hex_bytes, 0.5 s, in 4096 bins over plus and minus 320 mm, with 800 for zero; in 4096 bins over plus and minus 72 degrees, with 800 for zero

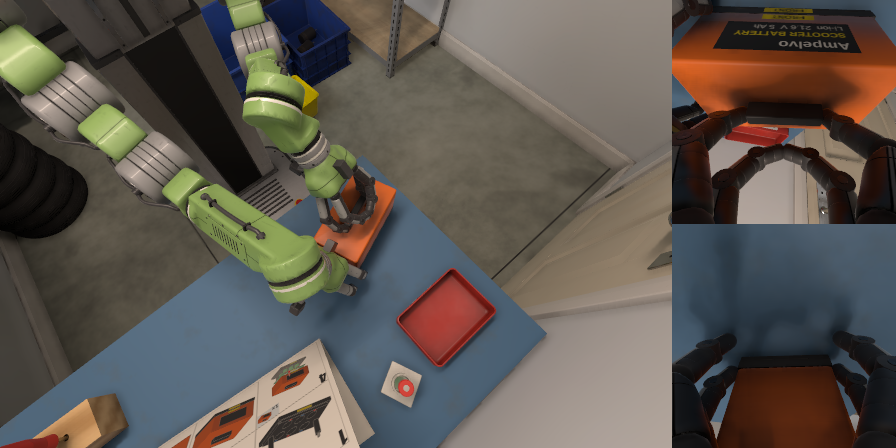R -50 653 154, 13 97 23, -87 0 50, 90, tips 18 -52 146, 18 54 146, -18 56 146, -18 -55 146. L 10 552 237, 48 82 -31, 50 3 87, 63, tips 18 40 146, 18 -39 147, -18 -5 140, -18 5 140. Base. Camera 675, -6 93 36, 100 7 0

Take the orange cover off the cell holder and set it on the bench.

7FE7FF8008008008007F980082F8038007757F38007927FC8008747FA7F17FC7F08328017DE9E6800800800800800800800800800800800800800800800
